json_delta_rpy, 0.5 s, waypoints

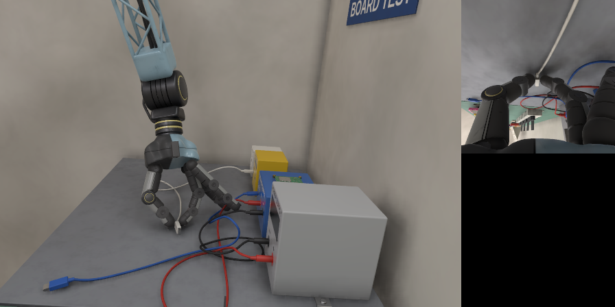R 712 -131 25, -8 -44 -90, 97 -25 4, 8, tips 0 -18 175, 30 122 160, 0 14 177, -30 123 159. Camera 413 -744 378, 55 79 -29, 83 -55 7

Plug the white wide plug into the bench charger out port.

{"arm": {"position": {"x": 0.1, "y": -0.6, "z": 1.8}, "rotation": {"roll": 0.0, "pitch": 0.2, "yaw": 0.0}, "grip": 0.11, "thumb": {"thumb_x": 0.0, "thumb_y": -2.6, "thumb_z": 1.4}, "index": {"index_x": 0.0, "index_y": 3.5, "index_z": -3.4}, "middle": {"middle_x": 0.0, "middle_y": 4.9, "middle_z": 2.0}, "ring": {"ring_x": 0.0, "ring_y": 7.7, "ring_z": -8.6}}}
